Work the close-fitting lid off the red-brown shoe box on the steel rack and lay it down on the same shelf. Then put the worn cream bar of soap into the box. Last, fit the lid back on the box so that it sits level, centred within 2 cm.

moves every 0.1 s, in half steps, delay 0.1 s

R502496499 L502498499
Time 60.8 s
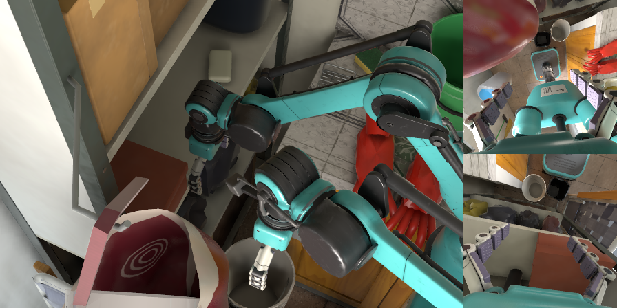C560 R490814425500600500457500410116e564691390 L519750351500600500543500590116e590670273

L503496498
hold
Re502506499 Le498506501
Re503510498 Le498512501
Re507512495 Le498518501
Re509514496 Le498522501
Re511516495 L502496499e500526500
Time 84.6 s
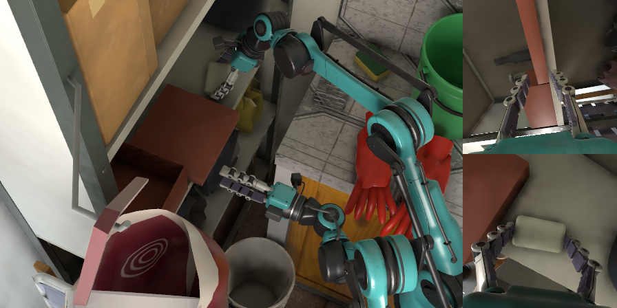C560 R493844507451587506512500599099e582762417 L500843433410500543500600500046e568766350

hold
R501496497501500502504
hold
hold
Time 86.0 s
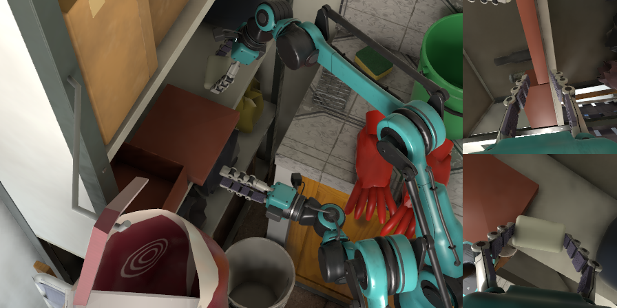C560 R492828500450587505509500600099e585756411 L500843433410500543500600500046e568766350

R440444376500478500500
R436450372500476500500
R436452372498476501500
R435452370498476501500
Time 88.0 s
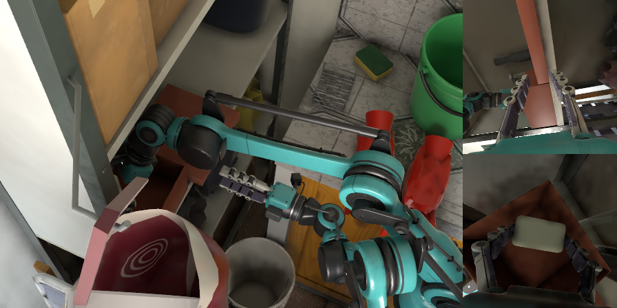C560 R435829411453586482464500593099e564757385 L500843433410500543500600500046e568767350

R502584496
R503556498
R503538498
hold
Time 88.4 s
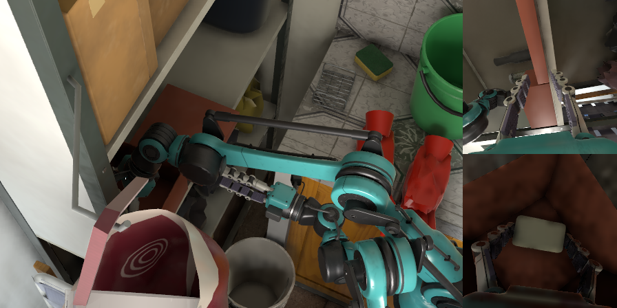C560 R435841411453587482463500593099e561759386 L500843433410500543500600500046e568767350

hold
R501498497
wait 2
R501498497500500500515
hold
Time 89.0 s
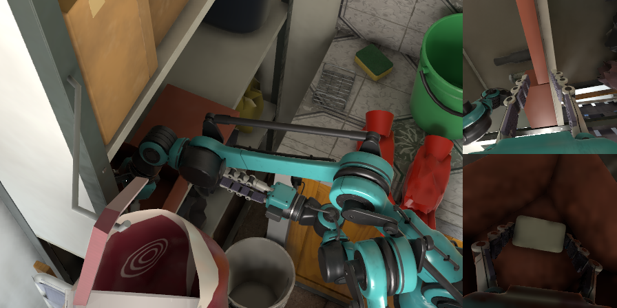C560 R435843411454587482464500593099e561760386 L500843433410500543500600500046e568767350

hold
hold
hold
hold
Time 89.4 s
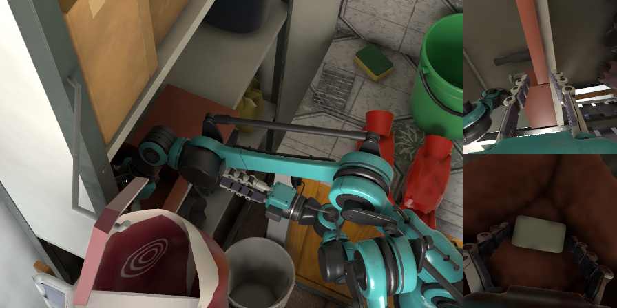C560 R435843411454587482464500593114e560760386 L500843433410500543500600500046e568767350

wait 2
R502484496
R502462496
R502434496
R501408497
R502388499
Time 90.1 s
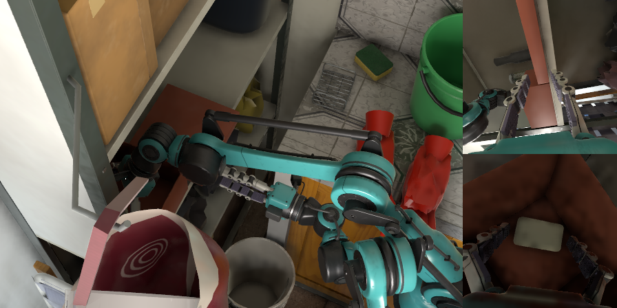C560 R435837411454587482463500593114e562758386 L500843433410500543500600500046e568767350

R504372502499500503500
R515368519499500506487
R531374542497500509500
R549394568495500513469
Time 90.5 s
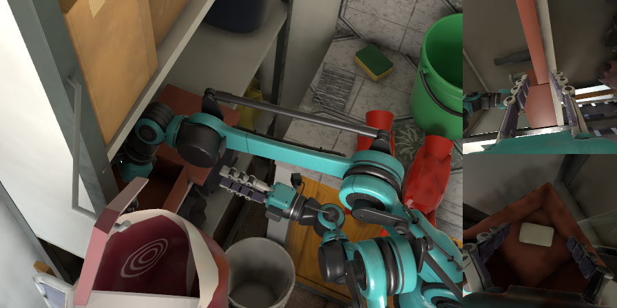C560 R435819412453587482463500593114e565756385 L500843433410500543500600500046e568767350

R564418590494498516500
R572440606494498519483
R577452612492498520500
R577458612492498520477 L506496508
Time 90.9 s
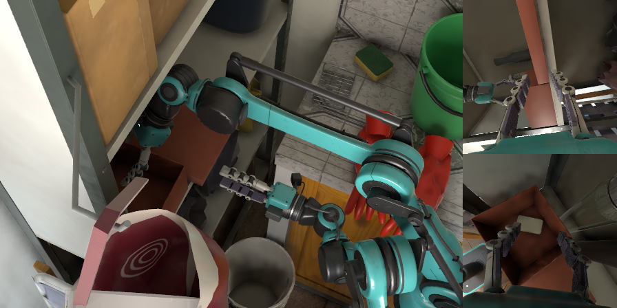C560 R446804428446581478463500593065e575751390 L500843433410500543500600500046e568767350

R579460611492498520500 L511496526
R578460611492498520478 L522498553
R577462609492500520500 L530498576
R568466596494500519488 L534498581
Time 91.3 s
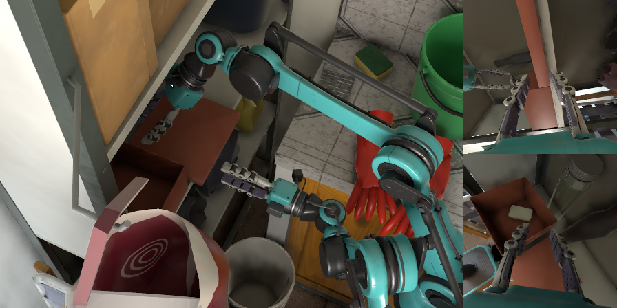C560 R457799444438574474461500592037e580749394 L501843437410500543500600500046e569768351

R554472575495500513500 L529498570
R536480548497500509500 L521496549
R520486525 L511496526
L505496511
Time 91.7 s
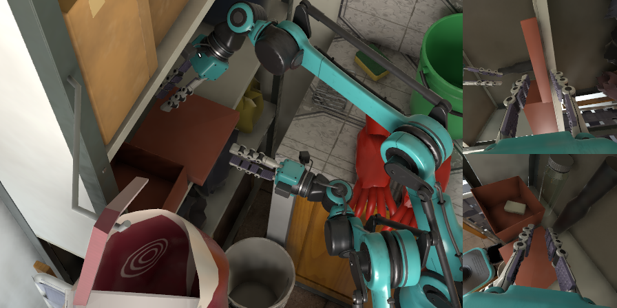C560 R467794459432567471461500592026e585750399 L506843450409500542500600500046e572773356

R504494502
hold
hold
hold
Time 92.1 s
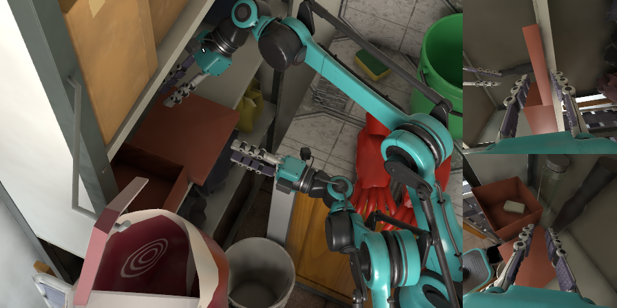C560 R467793460431567471462500592026e585750400 L507843451410500543500600500046e572773356

hold
R502496496 L486496505
L472496512
L462496516
L466496514
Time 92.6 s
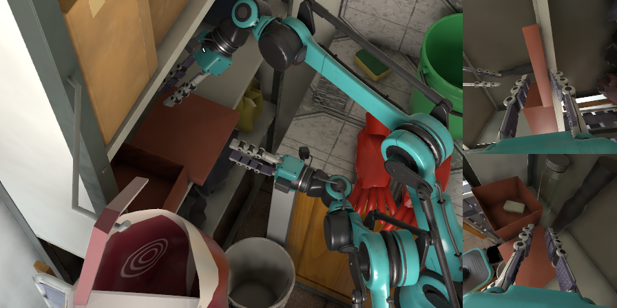C560 R468793460431567471462500592026e585750400 L505843452410500543500600500046e571773356

L478496507
hold
R502496496
hold
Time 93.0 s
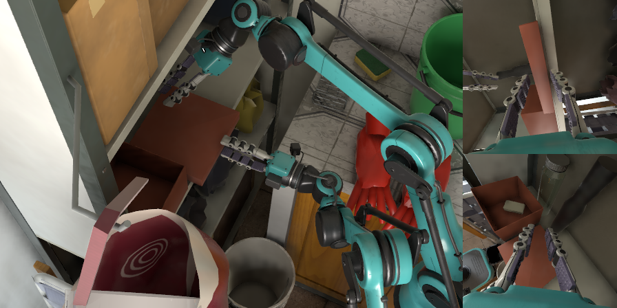C560 R468794460431567471462500592026e585750400 L501843454410500543500600500046e569774357

L501496497500500500480
hold
hold
hold
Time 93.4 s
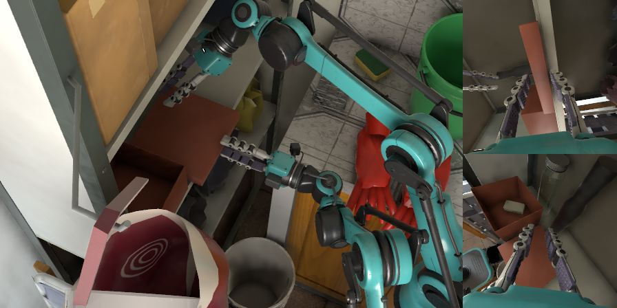C560 R468794460431567471462500592026e585750400 L500843454410500543500600500038e569774356

hold
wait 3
L501496497500500500518
hold
hold
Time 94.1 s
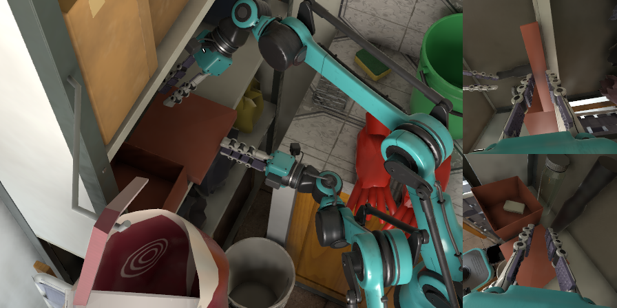C560 R468794460431567471462500592026e585750400 L500843454410500543500600500032e569774356

hold
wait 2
L497496499
L491498504
L486498505
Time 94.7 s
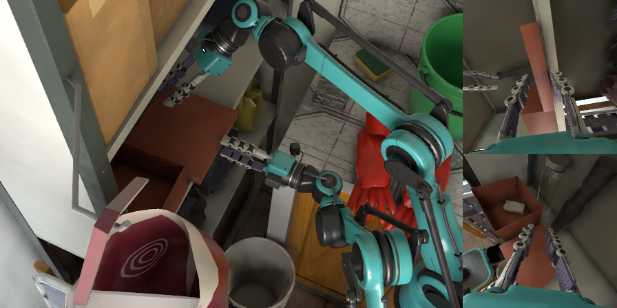C560 R468794460431567471462500592026e585750400 L500843454410500543500600500044e569775357

hold
hold
hold
L502496496500500500482
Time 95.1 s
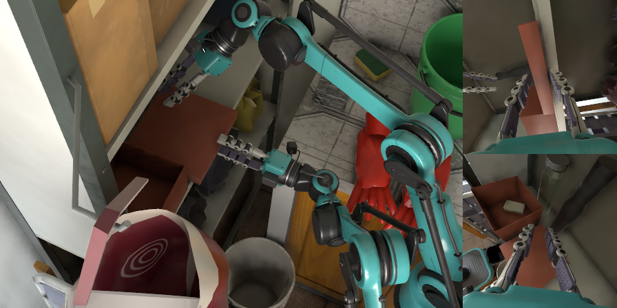C560 R468794460431567471462500592026e585750400 L498843455410500543500600500044e568775357

hold
hold
L502496499
hold
hold
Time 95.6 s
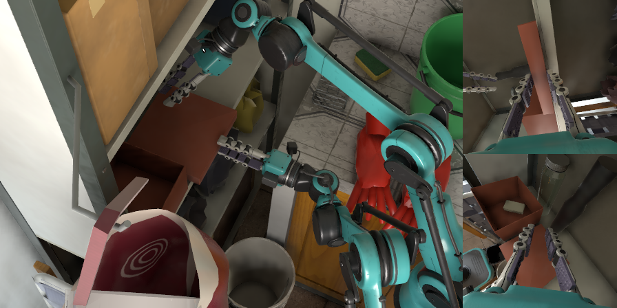C560 R468794460431567471462500592026e585750400 L499843455410500543500600499031e568775357

L501496497501500502494
hold
hold
hold
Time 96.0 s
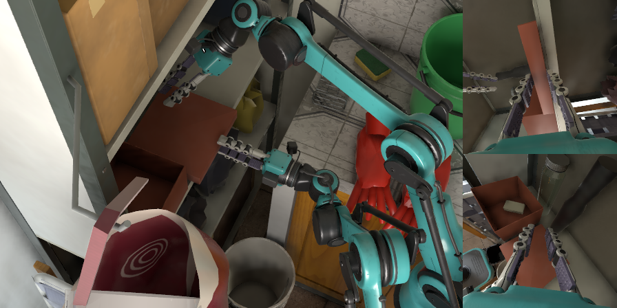C560 R468794460431567471462500592026e585750400 L499843455410500543500600500031e568775357

L501476497
L502452496
L502420496503498501500
L503394498
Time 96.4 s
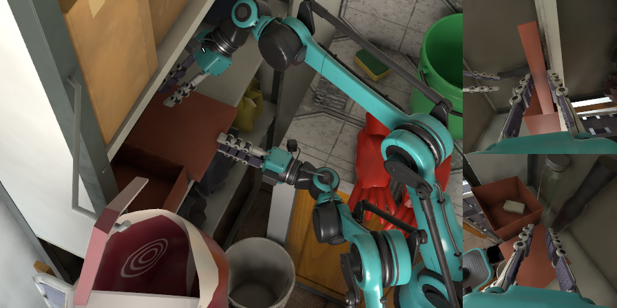C560 R468794461431567471462500592026e585750400 L498839455409500543500600500031e568774356

L502374499504498502500
L499364496505498504500
L488374472
L473396443505500504500
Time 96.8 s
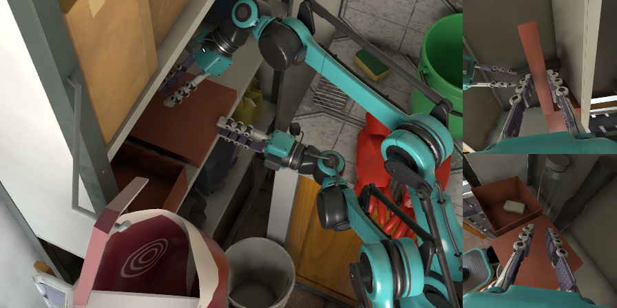C560 R468794460431567471462500592026e585750400 L498818455409499541500600502031e570761345

L456432411505500504500
L445466388
L437488376504498502500
L436498374
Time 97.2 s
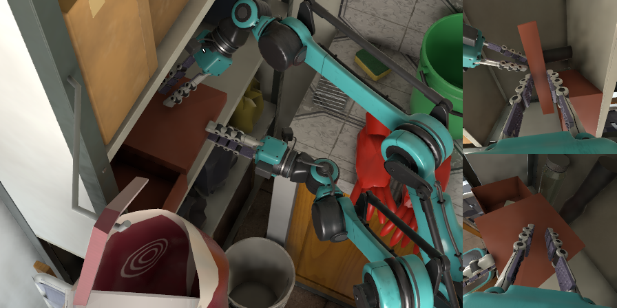C560 R468794460431567471462500592026e585750400 L490810439409497541499600504031e568751333

L437500373
L437500373503498501500
L439500375
L440500381
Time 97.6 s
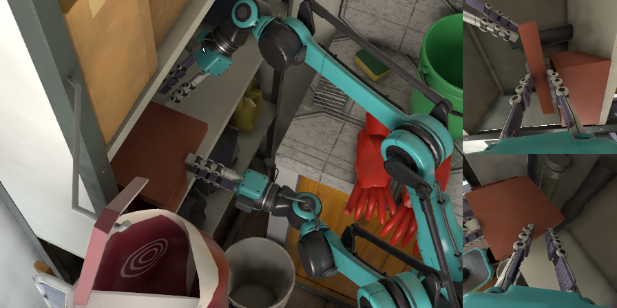C560 R468794460431567471462500592026e585750400 L481810421409497541498600505031e565747325

L451500400501498502500
L465498424
L480498453
L490496475501498502500
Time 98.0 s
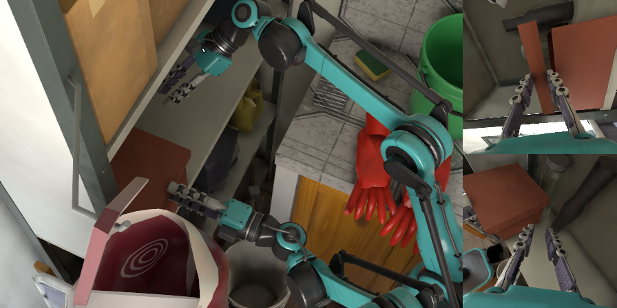C560 R468794460431567471462500592026e585750400 L472811405409496541498600505031e563744317

hold
hold
hold
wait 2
R493498478 L502510496
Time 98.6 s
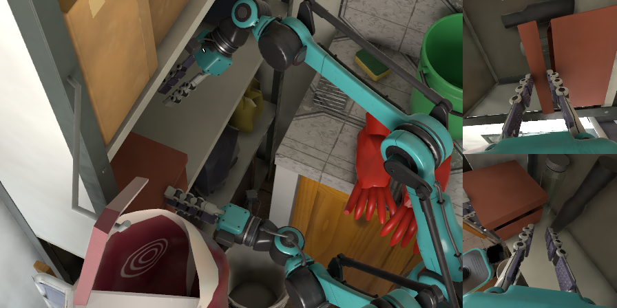C560 R468794460431567471462500592026e585750400 L472811404408495540497600505031e562744317

R481502458502500499500 L503522498
R464506430502502499500 L502528499
R452510409502504496500 L501524502
R447510394 L498518504497500499500
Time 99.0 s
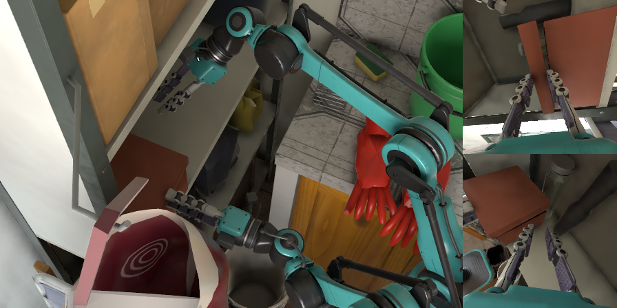C560 R463795452432568472462500593026e585748396 L472815404409495540497600506031e561746321

R444512386502504496500 L499512506496500498500
R443512384 L498508504493500497500
R440512384502504496500 L499508503493500497500
R442512387 L500508500491500497500
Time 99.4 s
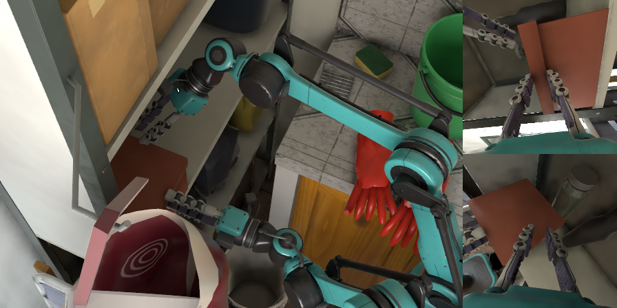C560 R454797436433569474464500593026e584746390 L472817405408497540498600503031e560747322

R445512395501504497500 L500510500492500496500
R455510412
R466506433502502499500
R482502459
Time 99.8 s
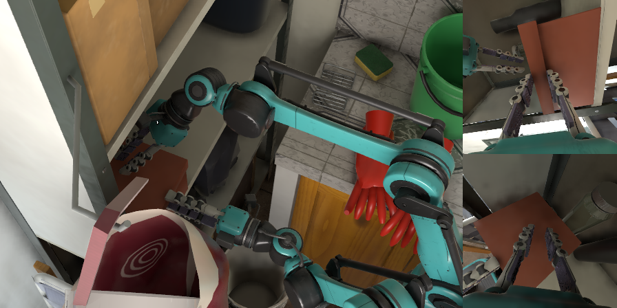C560 R446800420433570476466500594026e582745384 L472818405408499540498600499031e560747322

hold
hold
hold
hold
hold
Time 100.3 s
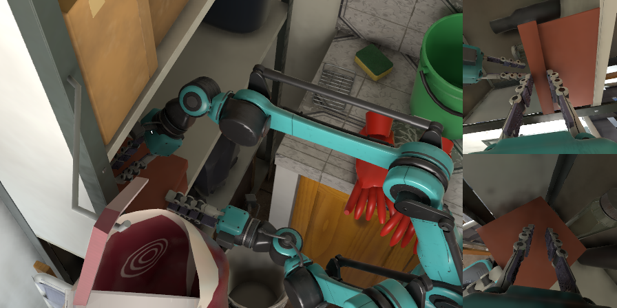C560 R444800416433571476466499594026e582745383 L472818405408499540499600499031e560747322

hold
R500498500
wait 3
L500500500501502497519
hold
hold
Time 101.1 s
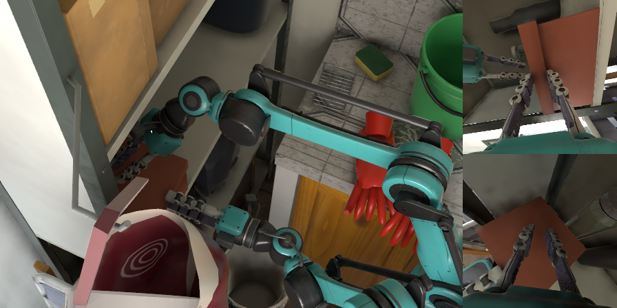C560 R444800416433571476466499594026e581746383 L472818405408499540499600498031e560747322

hold
L501496497499500498500
hold
hold
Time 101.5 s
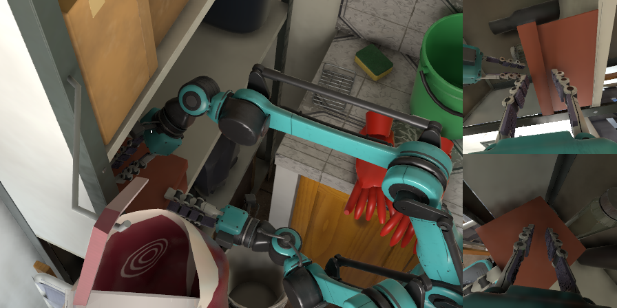C560 R444800416433571476466500594026e582745383 L471819406408501540500600498050e560747322

hold
R501500497 L505496497500500500509
R501514497 L522496493
R501532497 L543496488500500500523
R502540499 L568496483
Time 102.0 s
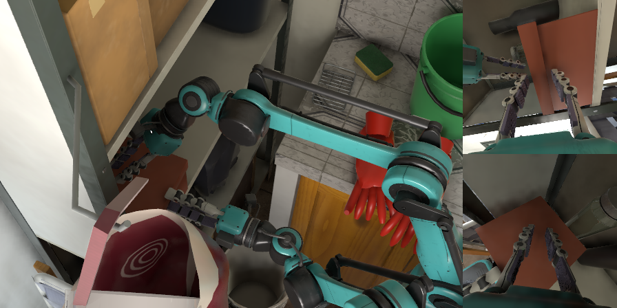C560 R443802416433571476466500594026e581746383 L473819405408501540500600498061e561746321

R502542499 L584496481500500500508
R500536500 L581496481
R497534499 L567496485
R496534501 L541498489
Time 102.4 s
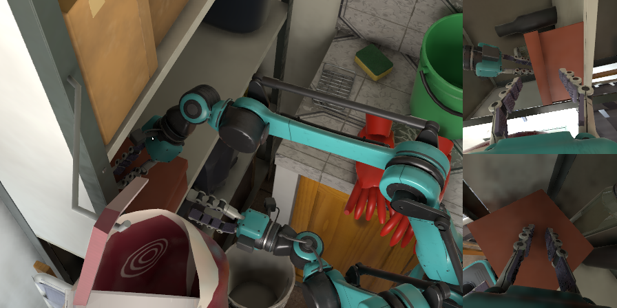C560 R443809417433570476466500594026e580746384 L485818403408501540500600498080e567744319

R496532501 L520498494
R497524502
hold
hold
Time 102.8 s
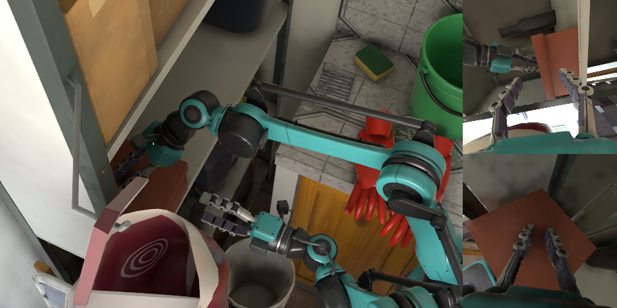C560 R443813417433570476466500594026e579747384 L489818402408501540500600498080e567744319

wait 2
R497506499
L498498501
hold
L498498501
hold
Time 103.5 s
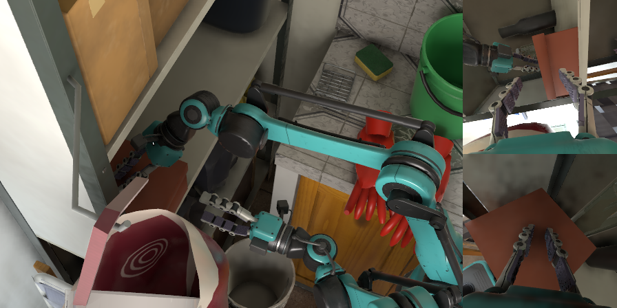C560 R443813417433570476466500594026e579747385 L489819402408501540500600498080e567744319

hold
hold
R500484500
R507462503502500499510
R531440510
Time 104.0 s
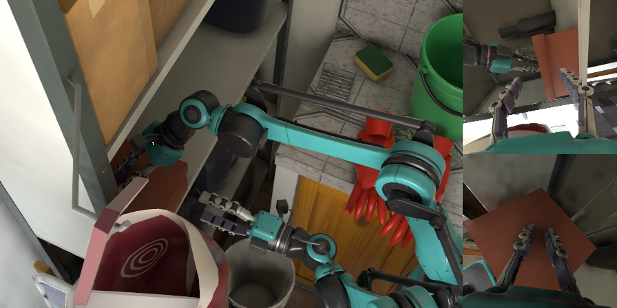C560 R443812417433571476466500594027e579747384 L488819402408501540500600498080e567744319

R566428518500500500522
R598438530
R616456539500500500515
R624470543 L502498499
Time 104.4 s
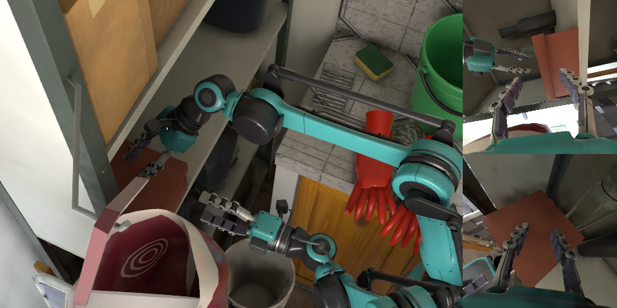C560 R453802421433571476466500594052e586744383 L489818402408501540500600498080e567744319

R626474542500500500514
R625476541
R618476538500500500507
R598480530
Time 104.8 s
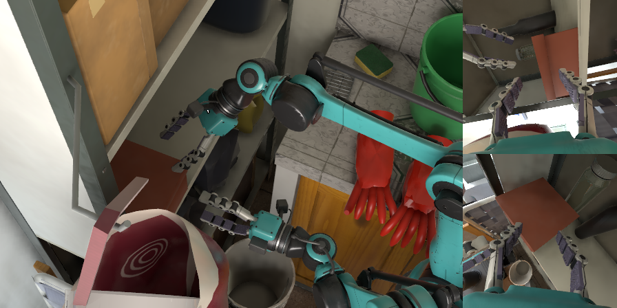C560 R476798429433570476466500594080e601738378 L489819402408501540500600498080e567744319

R572486524
R543490514
R523494506
hold
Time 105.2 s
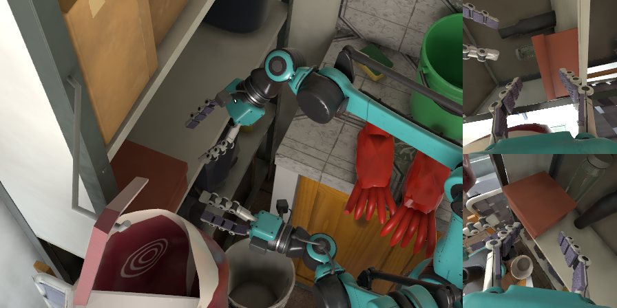C560 R485797433433570476466500594080e606737375 L489819402408501540500600498080e567744319

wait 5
R501496494
hold
hold
hold
